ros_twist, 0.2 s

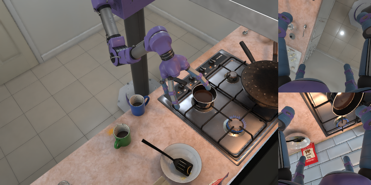R 735 -362 223, 51 9 -86, 80 32 51, 193, tips 0 -106 180, 107 0 179, 0 107 179, -107 0 179. L 344 357 421, 28 -10 -95, -44 -90 -3, 195, tips 0 110 179, 110 0 179, 0 -110 179, -110 0 179. Camera 1105 -930 1061, -48 39 -79, 70 71 -8

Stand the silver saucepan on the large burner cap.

right_twist: {linear: {x: 0.010, y: -0.074, z: 0.016}, angular: {x: 0.01, y: -0.03, z: 0.16}}
right_gripper: {position: 0.195}
right_thumb: {thumb_x: 0.000, thumb_y: 0.000, thumb_z: 0.000}
right_index: {index_x: 0.000, index_y: 0.000, index_z: 0.000}
right_middle: {middle_x: 0.000, middle_y: 0.000, middle_z: 0.000}
right_ring: {ring_x: 0.000, ring_y: 0.000, ring_z: 0.000}
left_twist: {linear: {x: 0.000, y: 0.000, z: 0.000}, angular: {x: 0.00, y: 0.00, z: 0.00}}
left_gripper: {position: 0.195}
left_thumb: {thumb_x: 0.000, thumb_y: 0.000, thumb_z: 0.000}
left_index: {index_x: 0.000, index_y: 0.000, index_z: 0.000}
left_middle: {middle_x: 0.000, middle_y: 0.000, middle_z: 0.000}
left_ring: {ring_x: 0.000, ring_y: 0.000, ring_z: 0.000}
